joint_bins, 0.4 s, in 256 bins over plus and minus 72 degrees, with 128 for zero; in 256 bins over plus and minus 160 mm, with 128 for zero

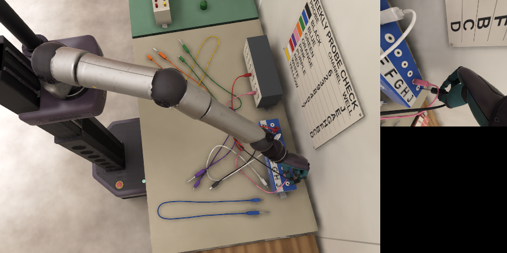R joints 25 85 0 41 84 -10 -136, 758 -389 146, 7 -70 -71, 100 10 -1, 1, tips 14 35 124, 16 58 126, 7 45 63, -10 43 56, -22 42 51. Torso joints 930. Base. Camera 422 -491 1168, 0 33 -94, 99 -14 -5

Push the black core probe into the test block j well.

129 122 130 133 131 127 124 0 128 128 128 128 128 128 128 128 128 128 128 128 128 128 128 128 128 128 128
